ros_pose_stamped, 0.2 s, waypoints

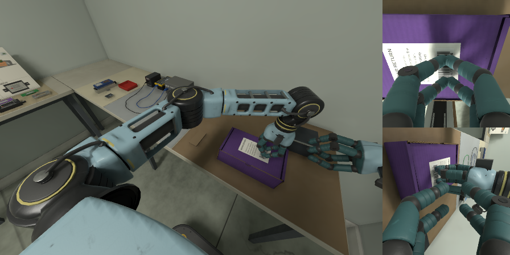R 514 -147 173, -1 87 -50, -1 50 87, 16, tips 19 -3 130, 19 29 131, -19 28 131, -19 -3 130. L 515 -40 93, 0 0 -100, 2 -100 0, 0, tips 18 5 131, 19 -5 131, -19 -3 130, -19 7 130. Base. Camera 121 42 510, 58 39 -71, 56 -83 0
right_pose: {position: {x: 0.5142, y: -0.1467, z: 0.1728}, orientation: {x: 0.007, y: -0.866, z: -0.500, w: 0.003}}
right_gripper: {position: 0.0160}
right_thumb: {thumb_x: 0.0186, thumb_y: -0.0035, thumb_z: 0.1304}
right_index: {index_x: 0.0186, index_y: 0.0287, index_z: 0.1314}
right_middle: {middle_x: -0.0186, middle_y: 0.0283, middle_z: 0.1312}
right_ring: {ring_x: -0.0186, ring_y: -0.0034, ring_z: 0.1297}
left_pose: {position: {x: 0.5147, y: -0.0395, z: 0.0935}, orientation: {x: -1.000, y: -0.009, z: 0.002, w: 0.002}}
left_gripper: {position: 0.0000}
left_thumb: {thumb_x: 0.0185, thumb_y: 0.0046, thumb_z: 0.1307}
left_index: {index_x: 0.0186, index_y: -0.0054, index_z: 0.1310}
left_middle: {middle_x: -0.0186, middle_y: -0.0028, middle_z: 0.1300}
left_ring: {ring_x: -0.0186, ring_y: 0.0074, ring_z: 0.1303}
base: {forward: 0.0000, left: 0.0000, turn_left: 0.000}

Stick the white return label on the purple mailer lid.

right_pose: {position: {x: 0.5143, y: -0.1454, z: 0.1727}, orientation: {x: 0.007, y: -0.866, z: -0.500, w: 0.004}}
right_gripper: {position: 0.0152}
right_thumb: {thumb_x: 0.0186, thumb_y: -0.0036, thumb_z: 0.1295}
right_index: {index_x: 0.0186, index_y: 0.0286, index_z: 0.1314}
right_middle: {middle_x: -0.0186, middle_y: 0.0282, middle_z: 0.1312}
right_ring: {ring_x: -0.0186, ring_y: -0.0034, ring_z: 0.1294}
left_pose: {position: {x: 0.5149, y: -0.0411, z: 0.0856}, orientation: {x: -1.000, y: -0.009, z: 0.000, w: 0.000}}
left_thumb: {thumb_x: 0.0185, thumb_y: -0.0121, thumb_z: 0.1225}
left_index: {index_x: 0.0186, index_y: 0.0192, index_z: 0.1161}
left_middle: {middle_x: -0.0186, middle_y: 0.0184, middle_z: 0.1164}
left_ring: {ring_x: -0.0186, ring_y: -0.0148, ring_z: 0.1176}
base: {forward: 0.0002, left: 0.0001, turn_left: 0.000}
